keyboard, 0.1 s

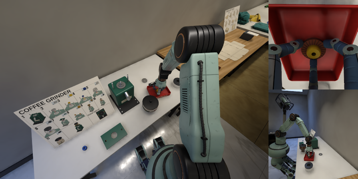R 206 684 496, 1 100 0, 21 -1 98, 46, tips 0 -32 146, 27 16 146, -26 16 146. Base. Head -22 53. Camera 1452, 0 80 60, 100 0 0

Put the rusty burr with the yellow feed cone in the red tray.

> f1 x15 thumb 0 -5 1 index 7 3 2 middle -7 4 2
